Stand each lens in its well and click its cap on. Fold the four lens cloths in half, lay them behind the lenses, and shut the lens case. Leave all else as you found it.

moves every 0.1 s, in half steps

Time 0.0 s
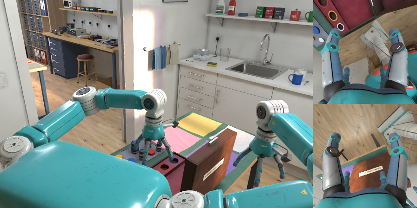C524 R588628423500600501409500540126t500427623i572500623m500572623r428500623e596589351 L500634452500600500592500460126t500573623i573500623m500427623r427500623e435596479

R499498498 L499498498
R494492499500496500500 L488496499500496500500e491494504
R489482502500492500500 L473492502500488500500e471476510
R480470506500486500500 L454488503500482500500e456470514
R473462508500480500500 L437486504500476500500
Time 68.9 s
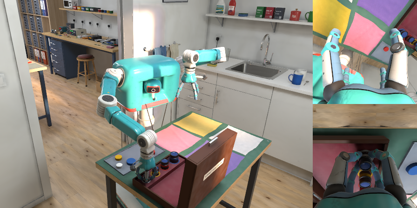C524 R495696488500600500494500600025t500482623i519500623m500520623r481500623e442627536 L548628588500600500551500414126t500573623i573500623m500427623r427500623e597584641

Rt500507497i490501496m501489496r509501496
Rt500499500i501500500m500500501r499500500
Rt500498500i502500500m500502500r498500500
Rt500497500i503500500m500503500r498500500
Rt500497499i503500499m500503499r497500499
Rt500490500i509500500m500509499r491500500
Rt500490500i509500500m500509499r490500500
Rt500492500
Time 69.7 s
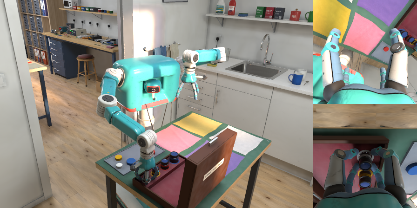C524 R495696488500600500494500600046t500470624i529500623m500530623r471500623e442627536 L548628588500600500551500414126t500573623i573500623m500427623r427500623e597584641

Rr496500500
Rm500501500
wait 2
R500476502t500494500i506500500m500505500r494500500
R500456502t500492500i508500500m500507500r492500500
R500446502i507500500r493500500
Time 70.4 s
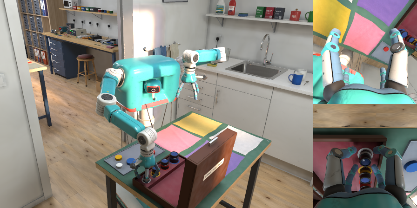C524 R495692488500600500494500600057t500464623i535500623m500535623r465500623e441624536 L548628588500600500551500414126t500573623i573500623m500427623r427500623e597584641

R496446507t500497500
R483456529
R469472554
R462484567
R463494569
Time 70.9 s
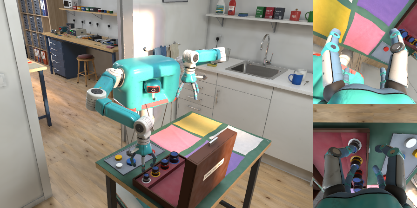C524 R489683498500600499494501600064t500461623i539500623m500539623r461500623e428618536 L548628588500600500551500414126t500573623i573500623m500427623r427500623e597584641

R465504568
R466508566
R466514566
R466516564
R467520560
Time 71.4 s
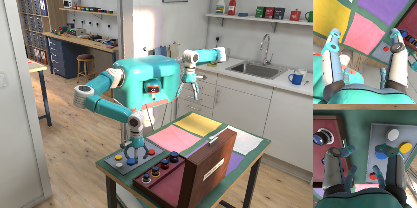C524 R480686516500600499494501600064t500461623i539500623m500539623r461500623e413616539 L548628588500600500551500414126t500573623i573500623m500427623r427500623e597584641

R470524557
R473534553
R477540544
R482536533
R489528522
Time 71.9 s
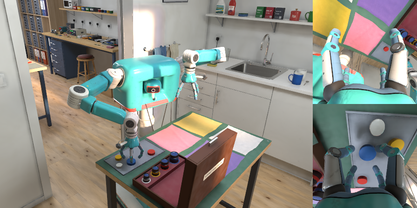C524 R474696528500600500494500600064t500461623i539500623m500539623r461500623e406618542 L548628588500600500551500414126t500573623i573500623m500427623r427500623e597584641

R493514511
hold
R500498502
R500498502
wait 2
R498500500
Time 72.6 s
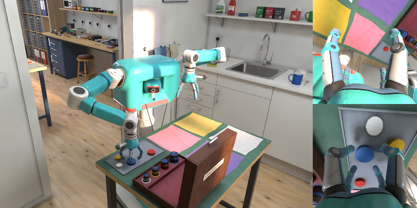C524 R473698529500600500494500600064t500461623i539500623m500539623r461500623e405619542 L548628588500600500551500414126t500573623i573500623m500427623r427500623e597584641

R498504500
R500506502
R500508502
R500508502
R500508502
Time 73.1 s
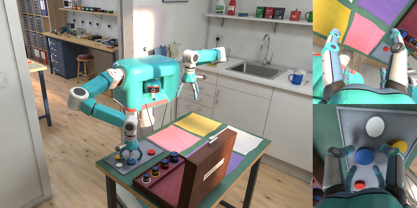C524 R473700529500600500494500600064t500461623i539500623m500539623r461500623e406620542 L548628588500600500551500414126t500573623i573500623m500427623r427500623e597584641

R500508502
R500508500
R500508500
R500506502
R500504502
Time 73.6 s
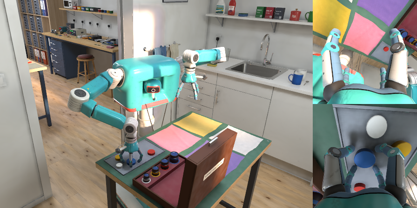C524 R473703529500600500494500600064t500461623i539500623m500539623r461500623e406622542 L548628588500600500551500414126t500573623i573500623m500427623r427500623e597584641

hold
hold
Rt500505500i496500500m500496500r504500500
Ri495500500m500495500r505500500
Rt500505500
Rt500506500i495500500m500495500r505500500
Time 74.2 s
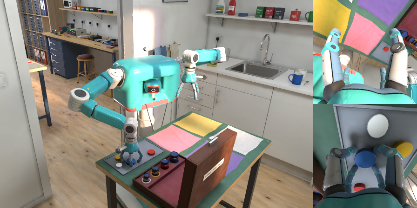C524 R473703529500600500494500600055t500466623i535500623m500534623r465500623e406622542 L548628588500600500551500414126t500573623i573500623m500427623r427500623e597584641

Rt500506500i495500500m500495500r505500500
Rt500506500i495500500m500495500
Rt500506500i495500500m500495500r504500500
Rt500501500i495500500m500498500r504500500
Ri500500499m500501500r504500500
Ri500500499r502500500
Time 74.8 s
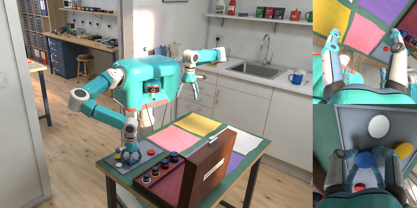C524 R473703529500600499494501600047t500471624i531500623m500531623r471500623e406622542 L548628588500600500551500414126t500573623i573500623m500427623r427500623e597584641

Rt500512496i484500495m500484495r513500496
Rt500522490i470500486m500470486r527500487
Rt500529485i461500478m500461478r536500479
hold
Rt500527486i464500479m500463479
Ri464500479
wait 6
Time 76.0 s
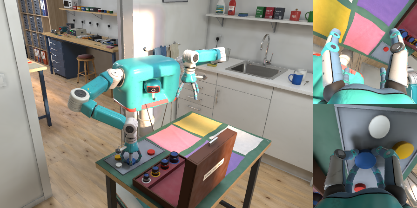C524 R473704529500600500494500600042t500473623i528500622m500529623r473500622e406622542 L548628588500600500551500414126t500573623i573500623m500427623r427500623e597584641

R500480500
R500462500
R506450501e502472499
R516446502
R535446498
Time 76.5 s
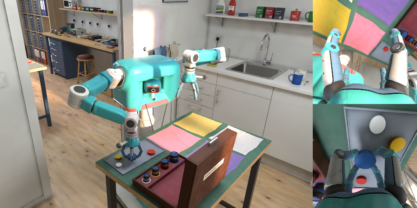C524 R475694529500600500494500600042t500473623i528500622m500529623r473500622e406617541 L548628588500600500551500414126t500573623i573500623m500427623r427500623e597584641

R556450497
R566460499
R570466498
R566474499
R564480499
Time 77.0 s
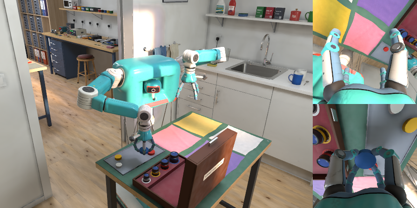C524 R492684529500600500494500600042t500473623i528500622m500529623r473500622e420617537 L548628588500600500551500414126t500573623i573500623m500427623r427500623e597584641

R566484499
R568486498
R570486498
R570488498
R570490498
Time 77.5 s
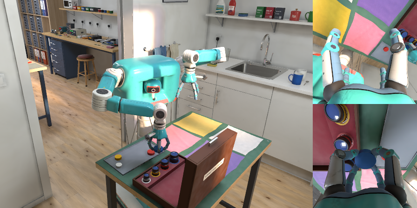C524 R511681528500600500494500600042t500473623i528500622m500529623r473500622e439618536 L548628588500600500551500414126t500573623i573500623m500427623r427500623e597584641

R568494500
R564502499
R560512498
R548516499
R531514501
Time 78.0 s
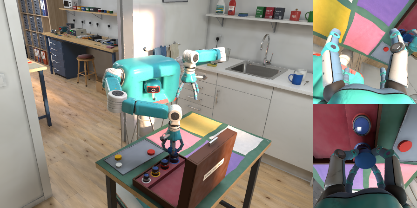C524 R527683527500600500494500600042t500473623i528500622m500529623r473500622e456621538 L548628588500600500551500414126t500573623i573500623m500427623r427500623e597584641

R514506501
R504500501
hold
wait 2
R500500502
hold
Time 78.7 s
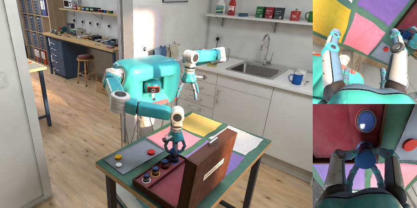C524 R530684527500600500494500600042t500473623i528500622m500529623r473500622e458622539 L548628588500600500551500414126t500573623i573500623m500427623r427500623e597584641

R500502500
R500504500
R500506502
R500506502
R500504502
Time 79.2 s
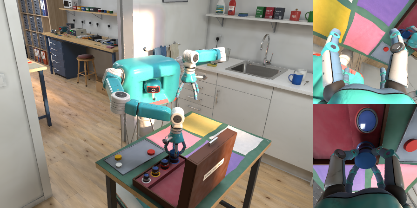C524 R530686527500600500494500600042t500473623i528500622m500529622r473500622e458623539 L548628588500600500551500414126t500573623i573500623m500427623r427500623e597584641

R500506502i464501480m501463479
R498510501m501463479
R500498500m501464479
Rm501464479
R500498502m501464479
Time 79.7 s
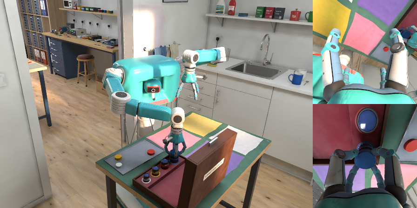C524 R530686527500600500494500600042t500473623i528500622m500529622r473500622e459623539 L548628588500600500551500414126t500573623i573500623m500427623r427500623e597584641

R498498501m501464479
Rm501464479
Rm501464479
Rm501464479r535501479
R498500501m502464479
R498502501m502464479
R500504502m502464479
Rm502464479
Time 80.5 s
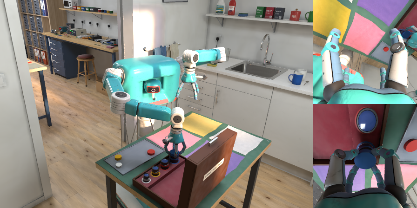C524 R530686527500600500494500600042t500473623i528500622m500529622r473500622e459623539 L548628588500600500551500414126t500573623i573500623m500427623r427500623e597584641

R498504501m502464480
R500504502m502464480
R500502500m502464480
Rm502464480
R498500501m502464480
R497498503m502464480
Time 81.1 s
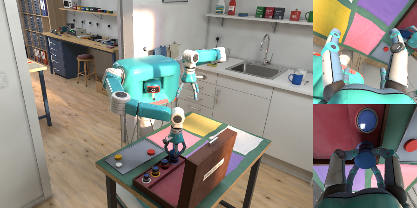C524 R530686527500600500494500600042t500473623i528500622m500529622r473500622e459623539 L548628588500600500551500414126t500573623i573500623m500427623r427500623e597584641

R498498501m502464480
Rm502464480
R501496502m502464480
R501498504m502464480
R501502502m502464480
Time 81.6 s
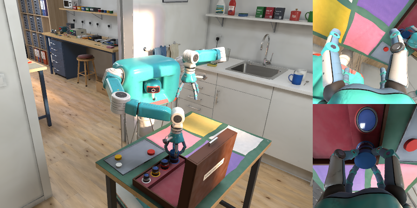C524 R530686528500600500494500600042t500473623i528500622m500529622r473500622e459623539 L548628588500600500551500414126t500573623i573500623m500427623r427500623e597584641

R500502502m502464480
R500504502m502464480
R500504500m502464480
Rm502464480
R500504502m502464480
Rm502464480
R500506502m502464480
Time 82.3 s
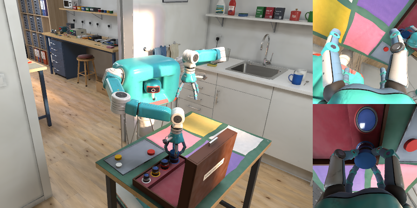C524 R530687528500600500494500600042t500473623i528500622m500529622r473500622e459623539 L548628588500600500551500414126t500573623i573500623m500427623r427500623e597584641

Rm502464480
R500504500m502464480
R500500500500498500500m502464480
R498504501m502464480
R498510501i464501480m502464479
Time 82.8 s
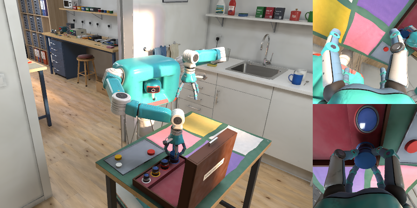C524 R530688528499600500493500600042t500473623i528500622m500529622r473500622e459624539 L548628588500600500551500414126t500573623i573500623m500427623r427500623e597584641

R498512501498500500500i464501480m502464480
R498516501i464501480m502464479
R498518501498500500500i464501480m502464479
R498520501i464501480m502464480r534501479
R498522501m502464480
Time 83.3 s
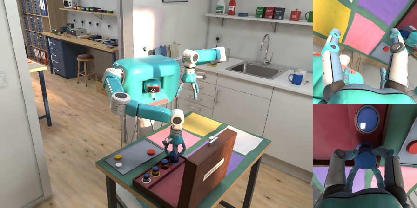C524 R530689528501600498493502600042t500474623i528500622m500529622r473500622e459624539 L548628589500600500551500414126t500573623i573500623m500427623r427500623e597584641

R498524501r534500481
R496526501
R496528501501500502500
R496530501501500504500
R500500498500500500500
hold
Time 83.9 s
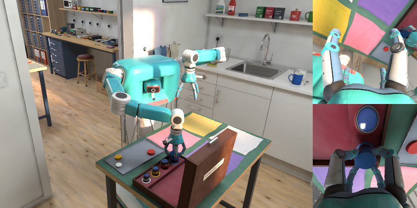C524 R530689528500600498493502600042t500474623i528500622m500529622r473500622e459624539 L548628589500600500551500414126t500573623i573500623m500427623r427500623e597584641

hold
hold
hold
R500500498
R500496500
R500494500
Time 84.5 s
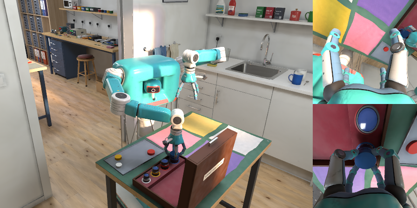C524 R530689528500600498493502600042t500474623i528500622m500529622r473500622e458624539 L548628588500600500551500414126t500573623i573500623m500427623r427500623e597584641

R500492500
hold
R500492500
hold
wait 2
R500496500t500514494i480500492m500480492r519500492
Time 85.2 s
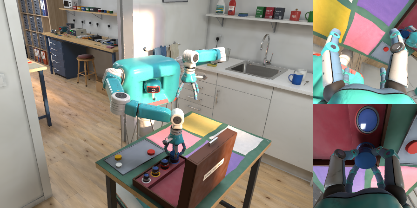C524 R530688527500600498493502600042t500474623i528500622m500529622r473500622e458624539 L548628588500600500551500414126t500573623i573500623m500427623r427500623e597584641

R500498500t500499500i499500500m500499500r501500500
R500500500t500498500i501500500m500501500r499500500
Rt500498500i502500500m500502500r498500500
R500500502t500497500i503500500m500503500r497500500
Rt500492500i507500500m500507500r492500500
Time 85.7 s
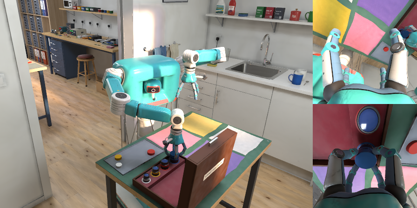C524 R530689527501600498493502600050t500470623i532500623m500533623r470500623e458624539 L548628588500600500551500414126t500573623i573500623m500427623r427500623e597584641

Rt500491500i509500500m500509500r492500500
Ri506500500m500506500r493500500
Ri503500500m500502500
R500488502502500500500t500502500i497500500m500497500r501500500
R500472502504502501500
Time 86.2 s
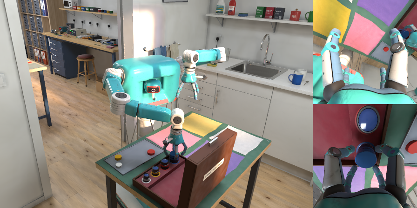C524 R530687527500600499493501600062t500463623i538500623m500538623r463500623e458624539 L548628588500600500551500414126t500573623i573500623m500427623r427500623e597584641

R490464508
R473468520i499500500
R457478533
R449488541
R446500545
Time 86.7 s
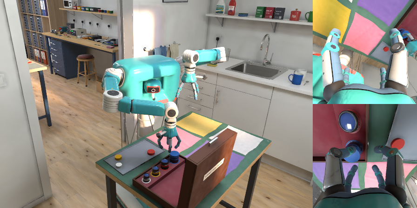C524 R521682535500600499494501600058t500464623i536500623m500536623r464500623e450620537 L548628588500600500551500414126t500573623i573500623m500427623r427500623e597584641

R447508543
R447514541
R449520541
R452524540
R454528536
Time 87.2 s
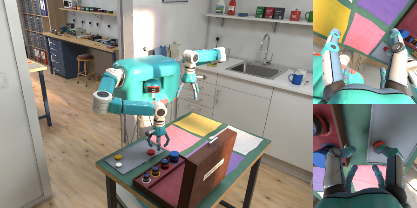C524 R507688546500600499494501600058t500464623i536500623m500536623r464500623e437621536 L548628588500600500551500414126t500573623i573500623m500427623r427500623e597584641

R459534534
R466540531502500500500
R472540524
R480532516
R489520510
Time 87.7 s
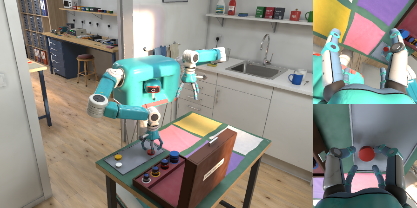C524 R500698551500600500494500600058t500464623i536500623m500536623r464500623e430627536 L548628588500600500551500414126t500573623i573500623m500427623r427500623e597584641

R495506505
hold
hold
R500498500
R500502500
R498504501
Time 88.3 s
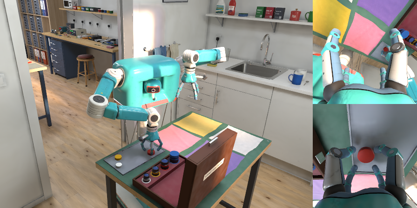C524 R500699552500600500494500600058t500464623i536500623m500536623r464500623e430627537 L548628588500600500551500414126t500573623i573500623m500427623r427500623e597584641

R498508501
R498508501
R500510502
R500510500
R498508500
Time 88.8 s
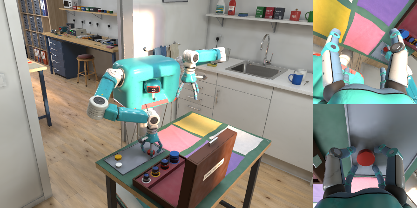C524 R499702552500600500494500600058t500464623i536500623m500536623r464500623e430629537 L548628588500600500551500414126t500573623i573500623m500427623r427500623e597584641

R498506501
R500506502
R500504502
hold
R498498501
Rt500499500
hold
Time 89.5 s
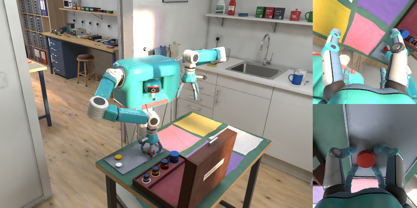C524 R499704552500600500494500600058t500464623i536500623m500536623r464500623e430630537 L548628588500600500551500414126t500573623i573500623m500427623r427500623e597584641

Rr500500501
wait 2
R500496500t500504500i496500500m500496500r505500500
hold
Rt500504500i496500500m500496500r505500500
Rt500504500i496500500m500496500r505500500
Rt500504500i496500500m500496500r505500500
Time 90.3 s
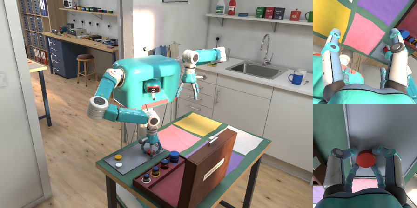C524 R499703552500600500494500600048t500469623i531500623m500531623r470500623e430630537 L548628588500600500551500414126t500573623i573500623m500427623r427500623e597584641

Rt500504500i496500500m500496500r505500500
Rt500504500i496500500m500496500r505500500
Rt500504500i496500500m500496500r505500500
Rt500504500i496500500m500496500r505500500
Rt500502500i501500500m500501500r500500499
Rt500509497i486500495m500486495r515500494
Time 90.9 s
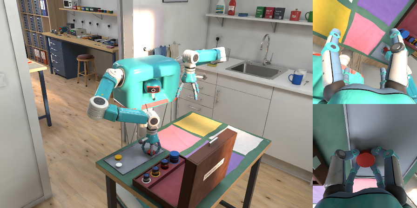C524 R499703552500600500494500600040t500474623i528500623m500528623r474500623e430630537 L548628588500600500551500414126t500573623i573500623m500427623r427500623e597584641

Rt500519491i472500486m500472486r528500484
Rt500525485i463500477m500463477r537500476
Ri464500478m500465479
R500494502t500524487r535500478
R500480502t500523487i465500479
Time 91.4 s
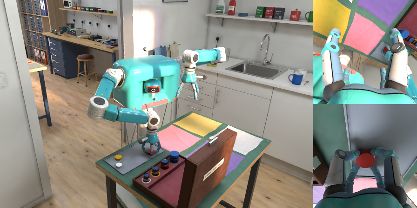C524 R499703552500600500494500600036t500477622i526500622m500526622r477500622e430630537 L548628588500600500551500414126t500573623i573500623m500427623r427500623e597584641

R500462500
R502448492
R508440483
R516440467
R524446452
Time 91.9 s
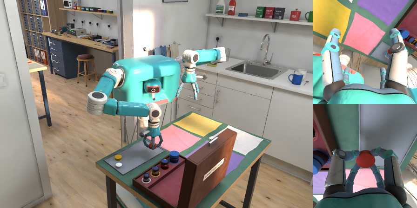C524 R501690547500600500494500600036t500476622i526500622m500526622r477500622e430623536 L548628588500600500551500414126t500573623i573500623m500427623r427500623e597584641

R525458444
R528470443
R528478441
R529484437
R530488435
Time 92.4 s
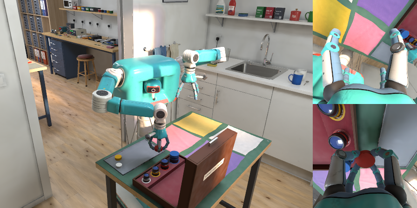C524 R510682529500600501494499600036t500476622i526500622m500526622r477500622e437620536 L548628588500600500551500414126t500573623i573500623m500427623r427500623e597584641

R532490436498500500500
R531498438
R525506444
R518514457
R513516472
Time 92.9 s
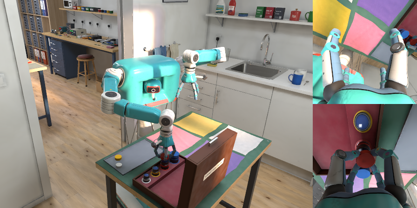C524 R517684515500600500494500600036t500476622i526500622m500526622r477500622e447622537 L548628588500600500551500414126t500573623i573500623m500427623r427500623e597584641

R505512487
R500502498
hold
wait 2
R498498501
hold
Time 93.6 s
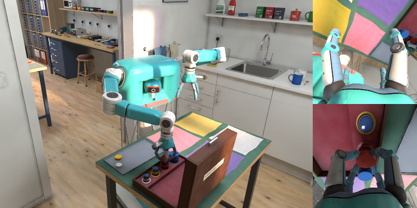C524 R517685514500600500494500600036t500477622i526500622m500526622r477500622e449623537 L548628588500600500551500414126t500573623i573500623m500427623r427500623e597584641

R498500501
R498502501
R498504501
R498506501
R498506501
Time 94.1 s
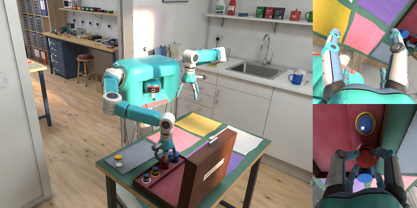C524 R517687513500600500494500600036t500476622i526500622m500526622r477500622e448624537 L548628588500600500551500414126t500573623i573500623m500427623r427500623e597584641

R498504501
R500502502
R500502502i465501478m500465478r534501478
Ri465501478r534501478
Ri465501478r534501478
Ri465501478r534501478
Ri465501479r534501479
Ri465501479r534501479
R500498500i465501478r534501478
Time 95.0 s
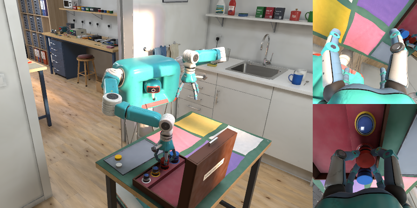C524 R517688514500600500494500600036t500476622i526500622m500526622r477500622e448624537 L548628588500600500551500414126t500573623i573500623m500427623r427500623e597584641

R500502502i465501478r534501478
R500504502i465501478r534501478
R500506502i465502479r534502479
R498504501i465502479r534502479
R498506501i465502479r534502479
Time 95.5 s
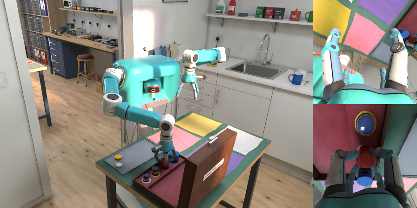C524 R517689514500600500494500600036t500476622i526500622m500526622r477500622e449625537 L548628588500600500551500414126t500573623i573500623m500427623r427500623e597584641

Ri465502479r534502479
Ri465502479r534502479
R498504501i465502479r534502479
R496502501i465502479r534502479
Ri465502479m501465479r534502479
R499500504i465502479m501465479r534502479
Ri465502479m501465479r534502479
Ri465502479m501465479r534502479
R500498500i465502479m501465479r534502479
Ri465502479m501465479r534502479
